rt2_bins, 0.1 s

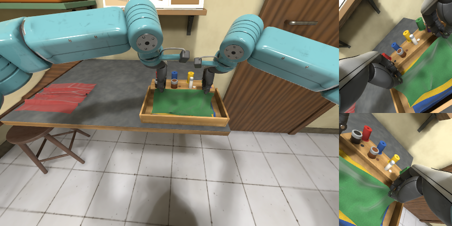R 660 -112 80, -4 0 -100, 100 1 -4, 0, tips 16 40 124, 22 54 125, 4 53 124. L 629 62 102, -5 0 -100, -100 -1 5, 0, tips 16 -40 124, 21 -54 125, 4 -53 124. Base. Head 4 46. Camera 260 6 351, 69 5 -72, 7 -100 0

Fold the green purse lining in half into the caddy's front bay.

0 130 128 126 128 127 128 255 128 128 128 128 128 128 128 128 128 132 128 125 128 128 128 255 128 128 128 128 128 128 128 128 128 128 128 128 128 128
